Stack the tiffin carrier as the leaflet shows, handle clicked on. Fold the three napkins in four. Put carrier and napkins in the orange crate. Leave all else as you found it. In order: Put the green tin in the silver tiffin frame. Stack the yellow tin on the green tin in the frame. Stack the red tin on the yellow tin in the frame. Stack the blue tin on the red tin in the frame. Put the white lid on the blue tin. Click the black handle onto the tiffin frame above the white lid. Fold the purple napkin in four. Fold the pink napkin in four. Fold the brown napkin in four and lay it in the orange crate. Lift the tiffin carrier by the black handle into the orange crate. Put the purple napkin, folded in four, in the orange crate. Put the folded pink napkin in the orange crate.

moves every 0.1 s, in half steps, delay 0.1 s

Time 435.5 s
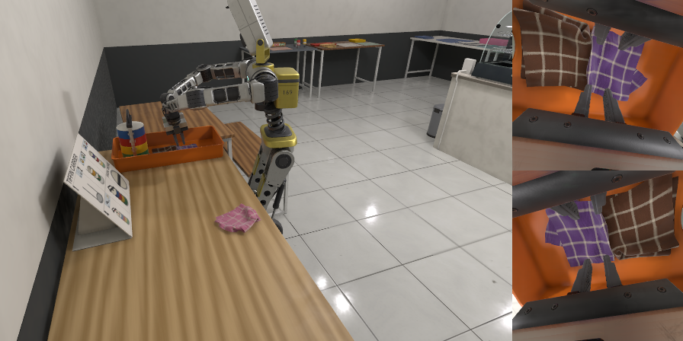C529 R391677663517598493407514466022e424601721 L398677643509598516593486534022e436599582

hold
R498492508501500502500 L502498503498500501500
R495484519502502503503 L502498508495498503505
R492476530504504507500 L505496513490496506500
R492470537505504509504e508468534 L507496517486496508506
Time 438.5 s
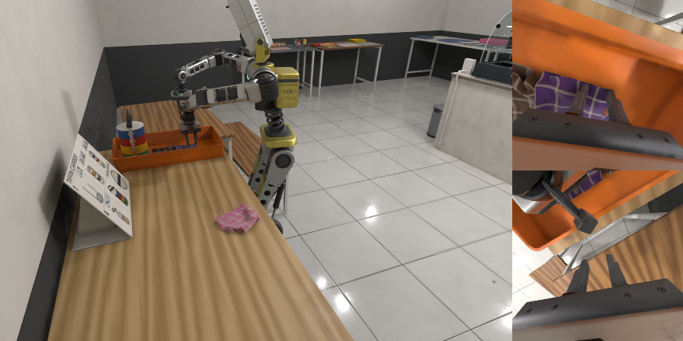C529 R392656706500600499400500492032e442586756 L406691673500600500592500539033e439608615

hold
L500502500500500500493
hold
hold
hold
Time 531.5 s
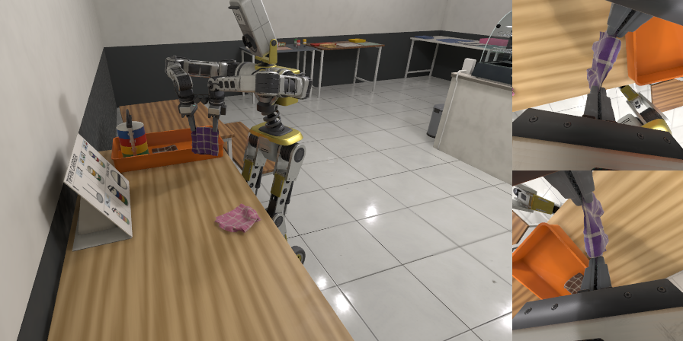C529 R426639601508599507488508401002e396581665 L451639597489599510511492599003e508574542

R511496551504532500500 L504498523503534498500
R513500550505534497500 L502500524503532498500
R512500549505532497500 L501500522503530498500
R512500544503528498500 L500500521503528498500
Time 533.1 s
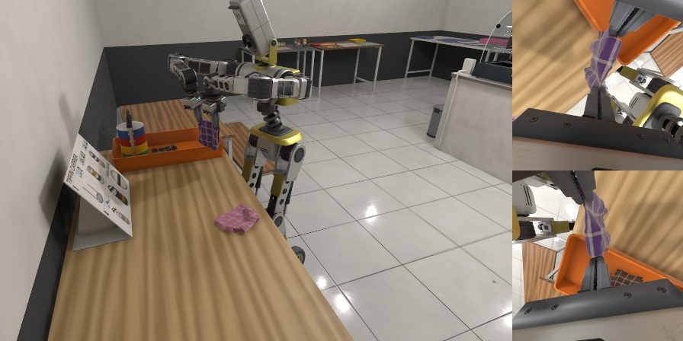C529 R430638622514599508446514417002e395581686 L451638607498598518554486583003e500578545

B500500446
B500500436
B500500429
R499500503500502500500 B500500425
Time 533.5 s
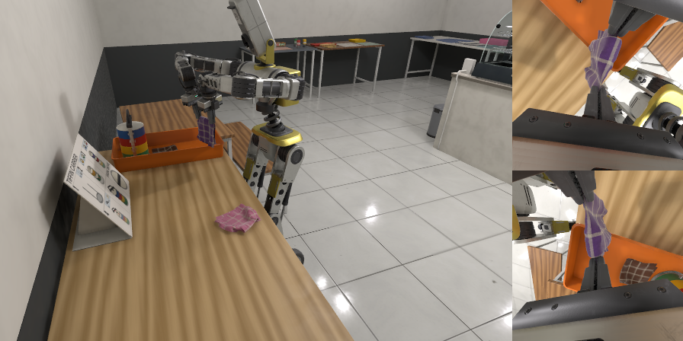C529 R427638637515599505433514427002e401581704 L444638619501598519567486573003e483578549

B500500423
B500500422
B500500424
B500500429
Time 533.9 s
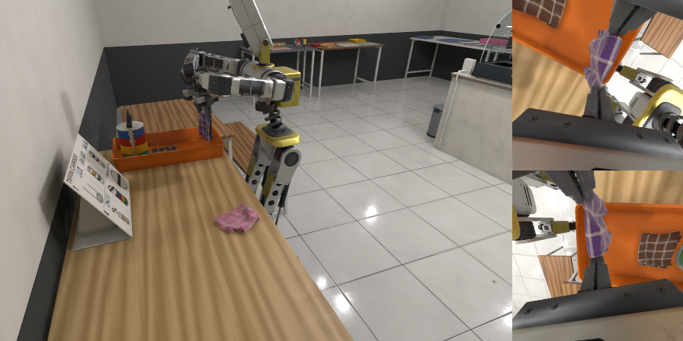C529 R425638658516599501418514445002e416581729 L439638636505598518582486556003e461578559

B500500436
B500500445
R499500498 B500500455
B500500467
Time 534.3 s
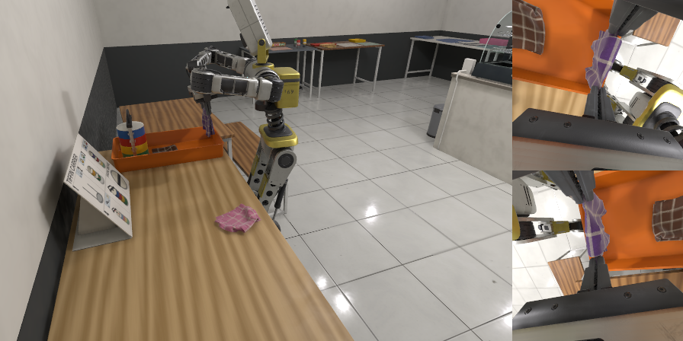C529 R428638675516599498409514462002e433581747 L437638651508598516591486539003e444578571

B500500479
R501500497502498499500
L501500497
hold
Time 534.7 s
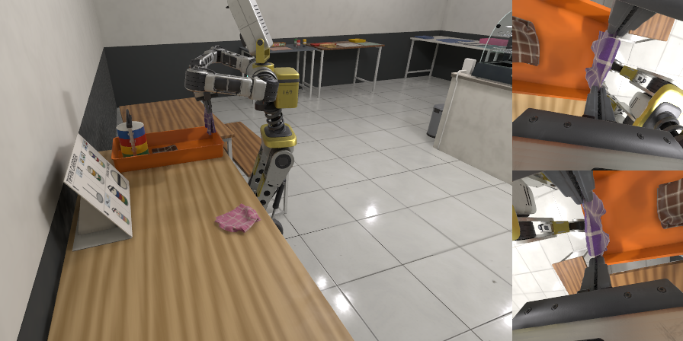C529 R430638681516599498406514468002e439581752 L437638657510598516593486533003e438578576

hold
hold
hold
hold
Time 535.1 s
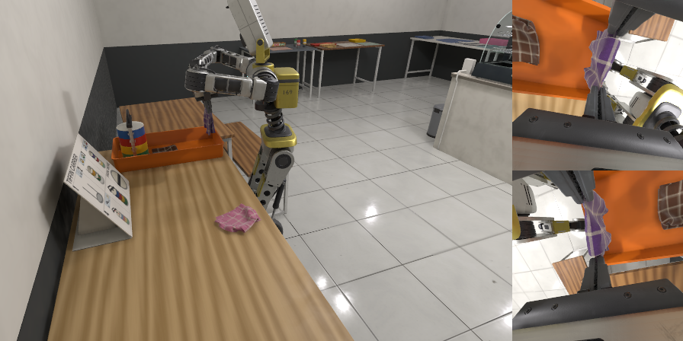C529 R430638680516599498407515467002e439581751 L437638656510598516593486533003e439578576

hold
hold
R493534495503498489500 L494534494503498489500
R487566489507498480500 L490566490507496480500
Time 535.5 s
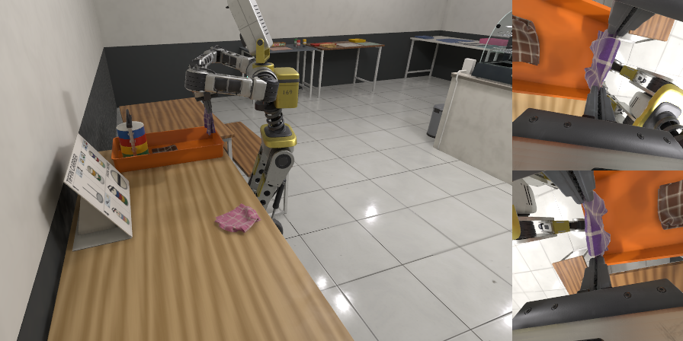C529 R430638680516599498407515467002e439581751 L437638656510598516593486533003e439578576

R490580490509498476500 L488580491508498474500
R495572496509500479500 L495572496508500477500
R497562499506500483500 L497562499508500482500
R492554498505500485500 L492554498506500487500
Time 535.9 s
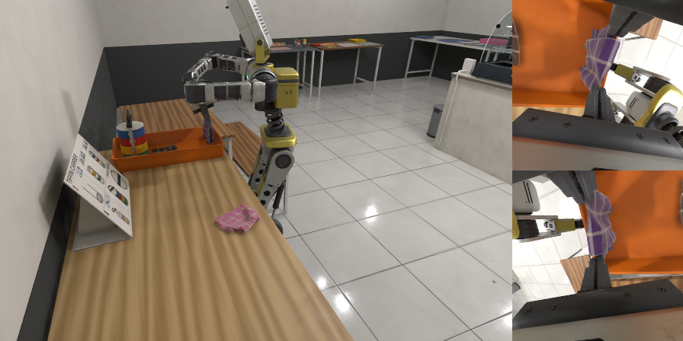C529 R428653679531595504411531467002e433589744 L435652655525594521589469533003e438591573

R483546494503500489500e485520470 L484546493505500488500e501530502
R477540492502500492500 L478540490504500491500
R473536490 L473536490
R470534488501500497500 L470536488
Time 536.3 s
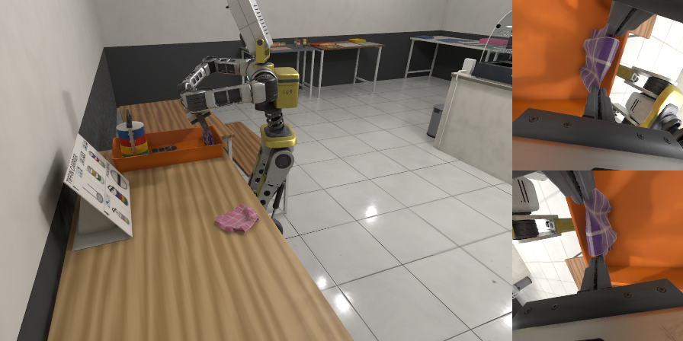C529 R425663677540591506414540468002e430594738 L432662653534591525586459531003e438599573

R462540487 L462540487499500498500
R454548485501500497500 L454546485501500497500
R451552482502500496500 L451550482502500496500
R447550480502500496500 L447552480502498496500
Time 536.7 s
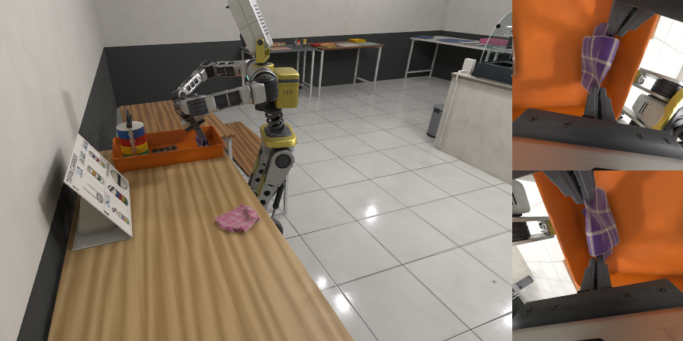C529 R418670675542591507415542468002e427600731 L426670651535590525585458531003e438605575

R441550479501500495500 L441552479501498495500
R437550479503500494500 L439550478502500492500
R445544481503500494500 L445542481
R456532484502500496500 L456532484501500497500
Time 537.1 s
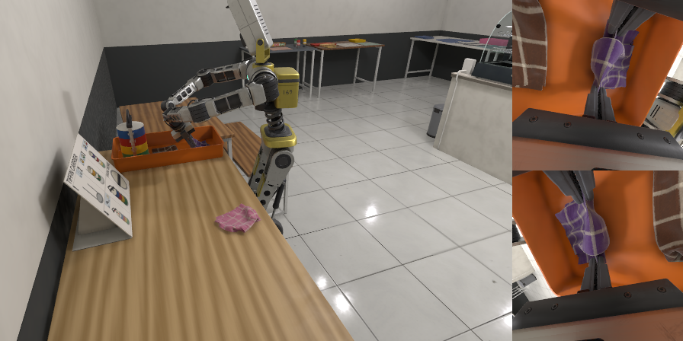C529 R405682670546588509417547469002e425608715 L412682646540588527583453531003e439613582

R476518491 L476518491
R492506498 L492506498500500500500
hold
L500500500
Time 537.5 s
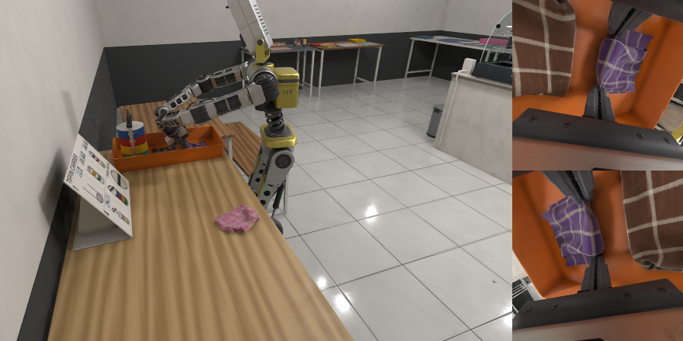C529 R399687668548587510418549470002e425613704 L407687644541587528582451531003e439616588

hold
hold
R500500493 L500500493
R502500487 L502500487
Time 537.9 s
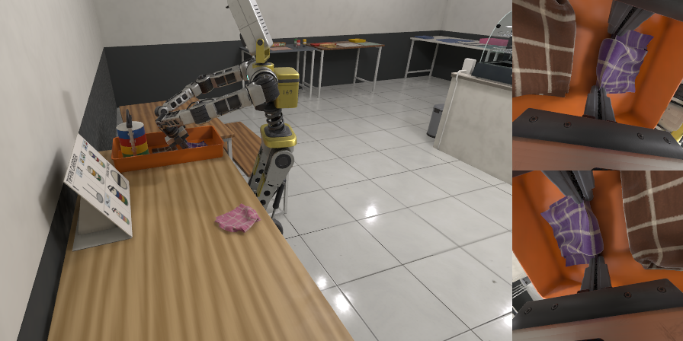C529 R399687668548587510418548470002e425612704 L407687644541587528582452530003e439616588

R502500483 L502498483
R501500481 L502498480e499492482
R502500480 L502500480
R503500482 L502500483
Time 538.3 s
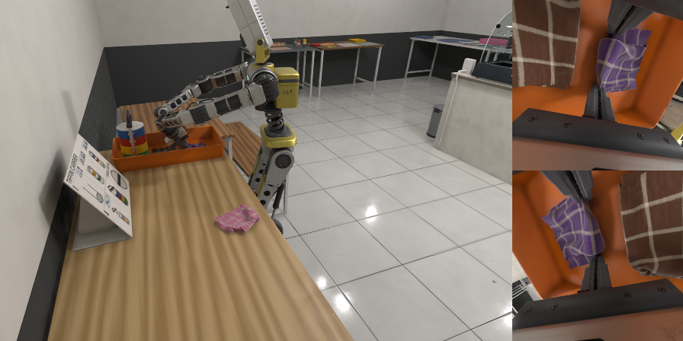C529 R399687664548587510418548470002e426613701 L407687640541587528582452531003e439615584

R501500490 L501500490
hold
hold
R500500500 L503498501500500500510
L504498502500500500523
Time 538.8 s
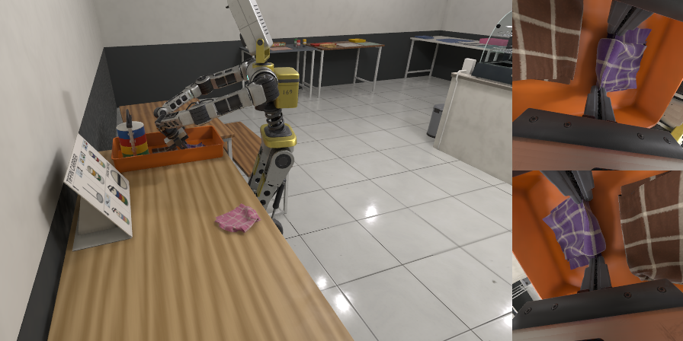C529 R400687662548587510418548470002e426613699 L407687638541587528582452530003e439615582

L507494505
L508490507498500504500
L499486503495500512500
L486480496493500520500
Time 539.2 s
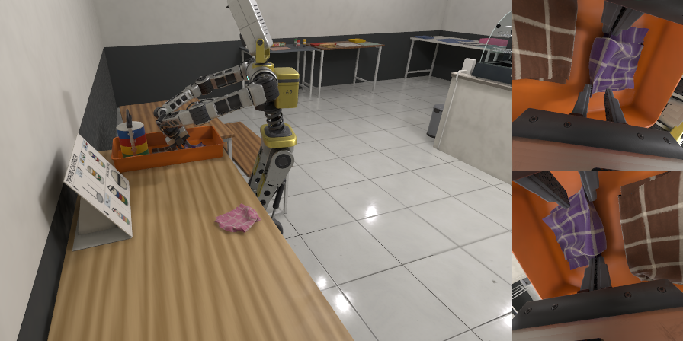C529 R400687662548587510418548470002e426613699 L409685639540587527582453531026e439614581

L477472492492500526500
L474466492492500526500
L484476493494500517500
hold
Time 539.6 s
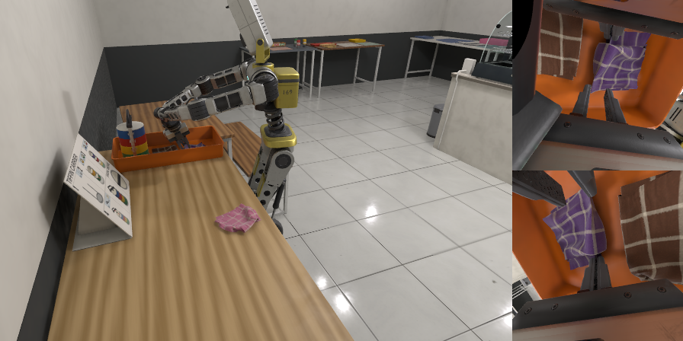C529 R400687662548587510418548470002e426613699 L405680638525594522589469533026e439607576

hold
hold
L500490493497498502503
L500478484492496507506e500470484
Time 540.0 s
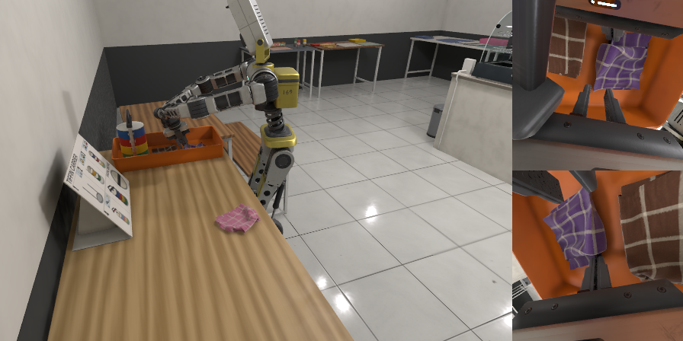C529 R400687662548587510418548470002e426613699 L404679638522595521590472533026e439606575

L500462472488494511500
L501450462485494513506
L503438450481492518500
L507434440479490519500
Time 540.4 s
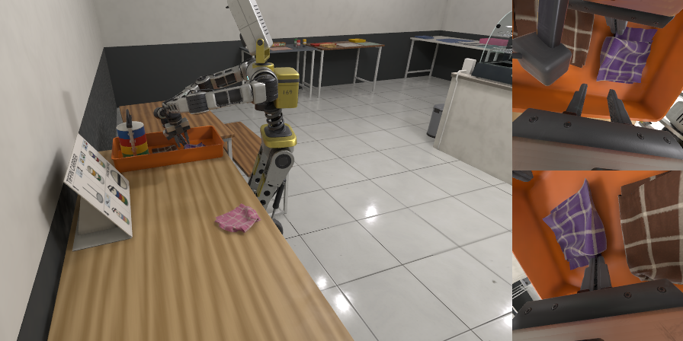C529 R400687662548587510418548470002e426613699 L404671632514598514590482539038e439598570

R500494500500500504500 L516440433482492517500
R501486502501500509500e491476528 L527452427486496512500e530452441
R501476502500500516500 L537468421e541468435
R503468501499500519500 L545480418497502502503e552480426
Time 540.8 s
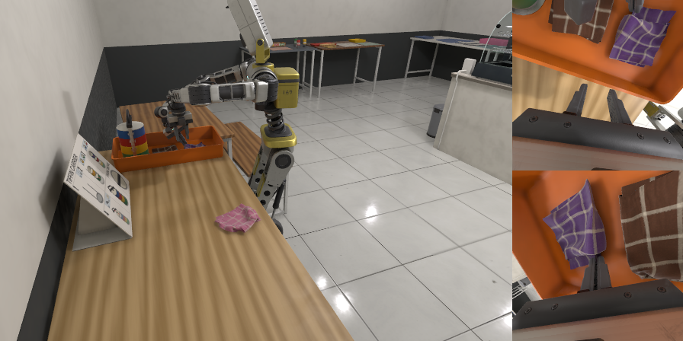C529 R400686662546588510417547470002e425611702 L407660620502600502589497545038e445587558

R506454499500498523500 L549490416
R509440499497498527500 L550492415499504498500
R512428497494500526500 L550492415
R516420495494500522500 L551492417499502498500
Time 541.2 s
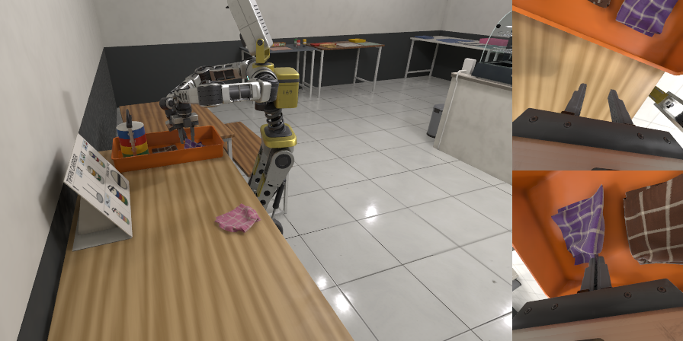C529 R401676662529595509410530469002e424601714 L418656600500600500590500544041e457584542

R518416492493500520500 L551494417499502498500
R518414492493500520500e508438534 L551494417500504500500
R516414491493500520500 L551492417
R516416491492500518500 L550492418499502498500
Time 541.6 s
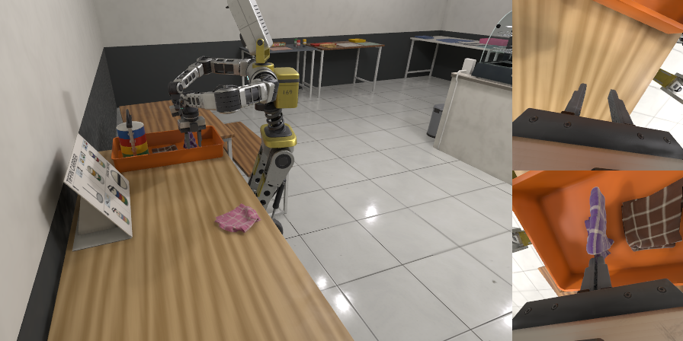C529 R404659661513599504406513468002e425589724 L429654583500600500591500542041e475586529

R516416491494500517500 L541494428499502498500
R514414492493500516500 L535496441
R512414489494500513500e513452511 L528496456500502500500
R511414487495500512500 L520496470
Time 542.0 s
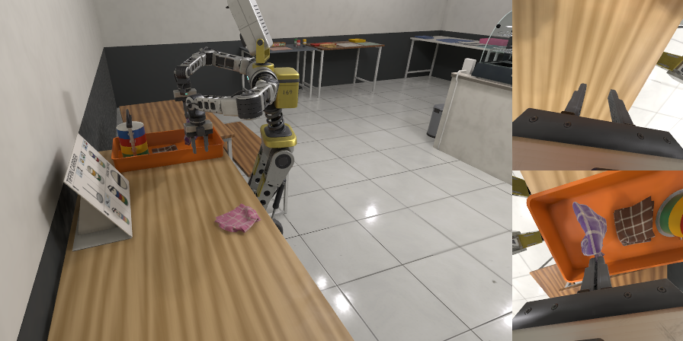C529 R407640659499600499405499467002e428579729 L438653567500600500591500541041e494589523

R512414484497500511500 L509498483
R512416484497500511500
R510414485495500512500
R508416486495500512500e515456494
